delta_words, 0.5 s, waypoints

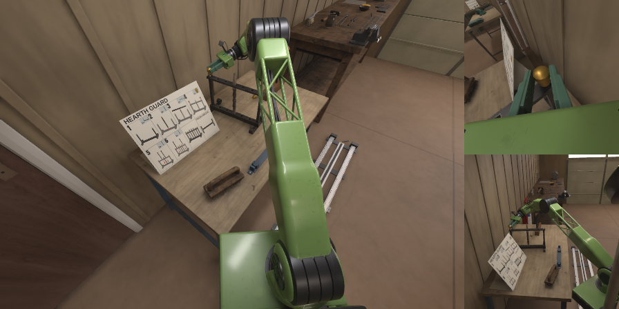R -132 484 986, -83 33 -45, -48 0 88, 28. Base. Camera 1487, 0 78 62, 100 0 0

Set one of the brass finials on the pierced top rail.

R down 7 tipaway 0 close 28 B500500500
